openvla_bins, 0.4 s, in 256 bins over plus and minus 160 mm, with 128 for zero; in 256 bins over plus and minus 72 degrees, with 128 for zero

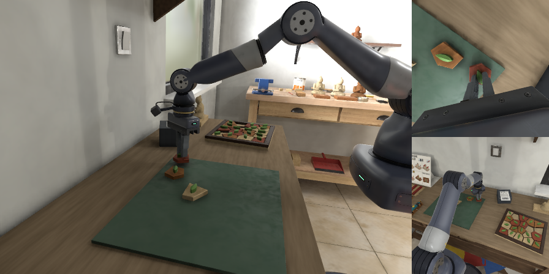R -75 48 818, -5 95 30, -62 -27 73, 12. Base. Camera 344, 5 -95 -30

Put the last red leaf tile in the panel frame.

158 82 163 127 160 138 0 128 128 128
